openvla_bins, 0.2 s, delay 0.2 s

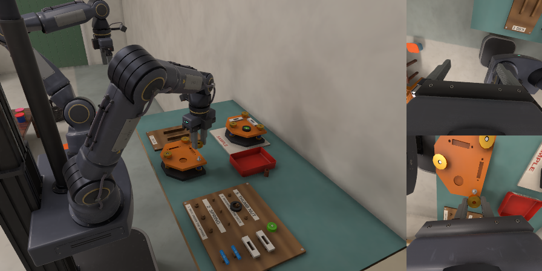R -15 27 956, -2 84 54, 72 -36 59, 30. L -405 -297 1164, -2 84 54, 49 48 -73, 110. Base. Camera 663, 2 -84 -54

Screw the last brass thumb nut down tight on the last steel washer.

128 136 133 128 128 128 46 128 128 128 128 128 128 255 128 128 128
